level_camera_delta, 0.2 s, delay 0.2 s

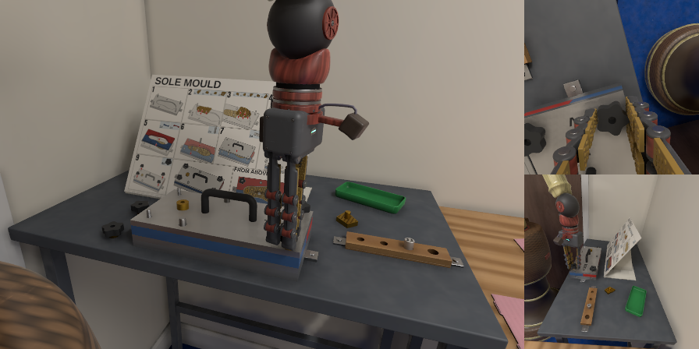R 48 241 423, 0 100 0, -50 0 -86, 33. Camera 320, 1 35 94, 100 -3 0

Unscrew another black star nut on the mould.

R500500499500429500511
